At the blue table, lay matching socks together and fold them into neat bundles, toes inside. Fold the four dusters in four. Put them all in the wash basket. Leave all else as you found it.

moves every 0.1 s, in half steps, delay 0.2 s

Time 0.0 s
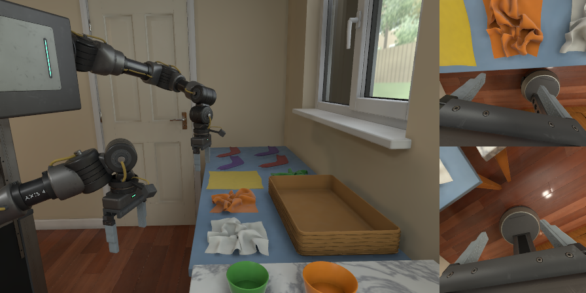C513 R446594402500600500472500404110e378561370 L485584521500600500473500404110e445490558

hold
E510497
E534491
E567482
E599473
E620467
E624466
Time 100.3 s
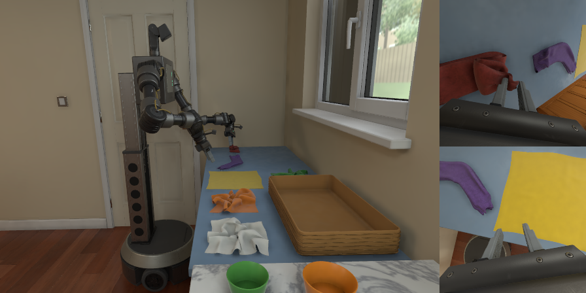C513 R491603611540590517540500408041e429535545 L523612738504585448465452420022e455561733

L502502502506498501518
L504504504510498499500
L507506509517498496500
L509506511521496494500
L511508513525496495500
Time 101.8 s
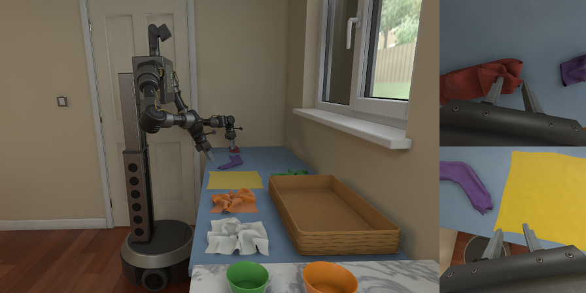C513 R491603611540590517540500408041e429535545 L527619742516598487466493406040e446566736

L500502500
hold
hold
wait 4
L500488500
L500478500
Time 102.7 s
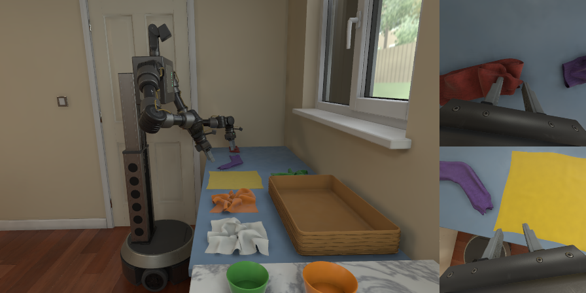C513 R491603611540590517540500408041e429535545 L527619742517598488466494406040e445566736

L500482500
hold
hold
L500500500
L500500502500500500518
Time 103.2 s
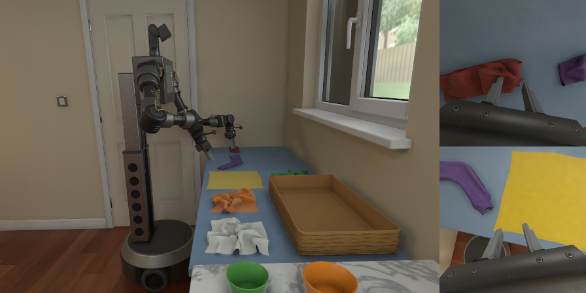C513 R491603611540590517540500408041e429535545 L527616742517598488466494406040e445566738

L501500508
L505500513
hold
hold
hold
hold
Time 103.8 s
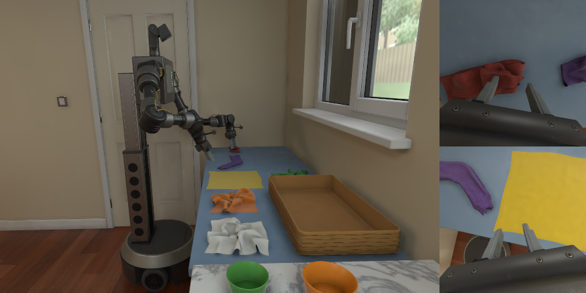C513 R491603611540590517540500408041e429535545 L528616743517598488466494406058e446566738

hold
L500500502
hold
L500504500
L500510500
L500514500
L498516500
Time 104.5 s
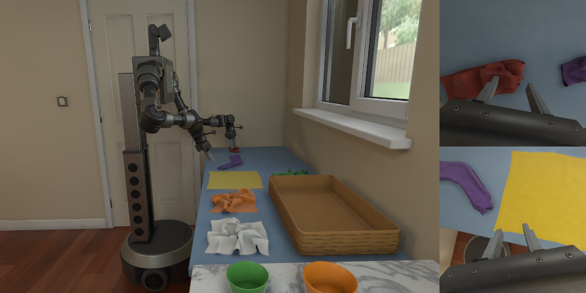C513 R491603611540590517540500408041e429535545 L528617743517598488466494406058e446566738

L500512500
L500508500
L500504500
hold
hold
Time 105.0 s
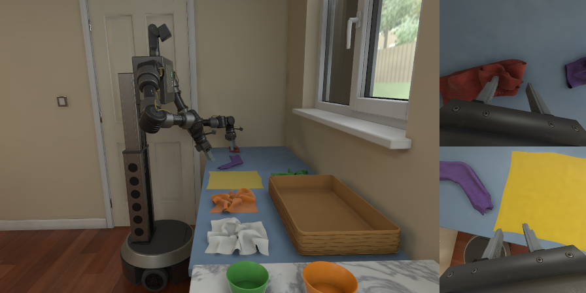C513 R491603611540590517540500408041e429535545 L528620743517598488466494406058e446565736

hold
hold
L503500508500500500478
L504500517
L504500515
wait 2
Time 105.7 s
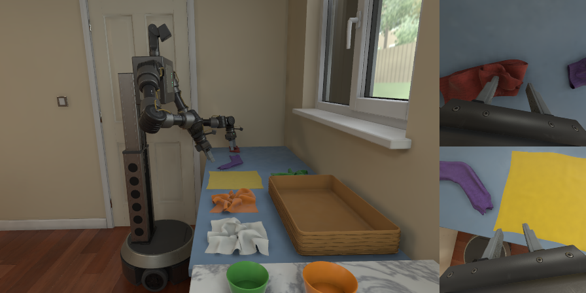C513 R491603611540590517540500408041e429535545 L528620746517598488466494406058e446565737

hold
hold
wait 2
L502498504500500500490
L503498508500500500490
L503498508500500500490
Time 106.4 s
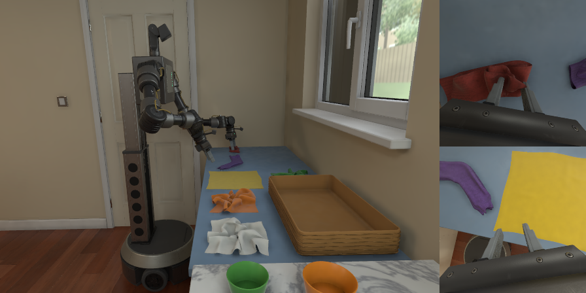C513 R491603611540590517540500408041e429535545 L528620746517598488466494406036e447565737

L502500504500500502492
hold
hold
hold
hold
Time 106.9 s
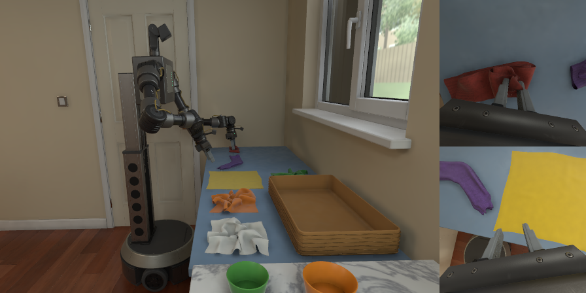C513 R491603611540590517540500408041e429535545 L529619747516598488466494406018e448565738

L500500502500500498491
L502500504500500500491
L502500502500500500495
L502500500500500500495
hold
hold
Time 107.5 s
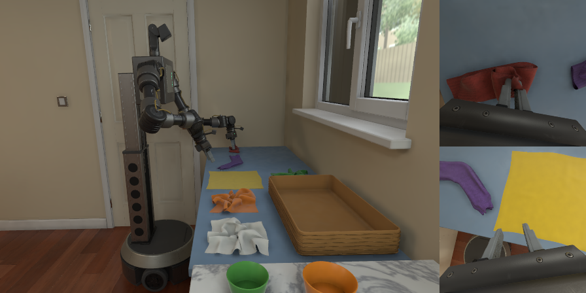C513 R491603611540590517540500408041e429535545 L529619748516598488466494406004e448565738

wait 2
L496500498
L495498491500502498500
L492496485502502498500
L490496481504504498500
L490496481504504498500
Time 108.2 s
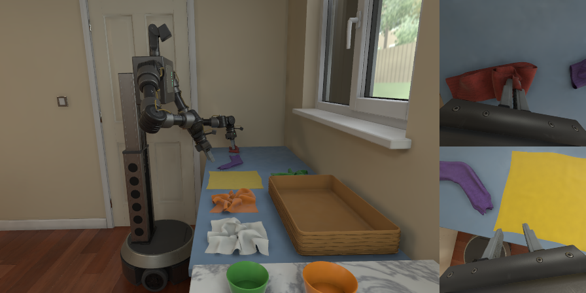C513 R491603611540590517540500408041e429535545 L528619746517598489466495406004e446566738

L489494477504504498500
L489494477504506498500
L487496476506508499500
L487498476506510499500
L487500476504512496500
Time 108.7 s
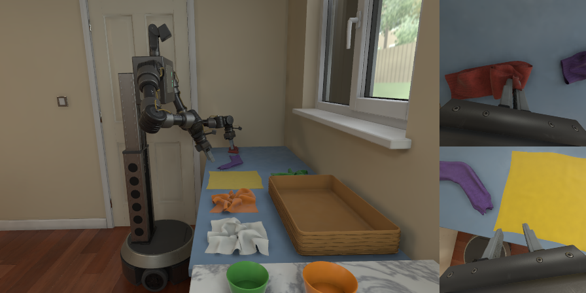C513 R491603611540590517540500408041e429535545 L525618739518598493460501408004e442567739

L487500476504512496500
L485502476504512496500
L484500478506514497500
L486500478506514497500
L486502480504512496500
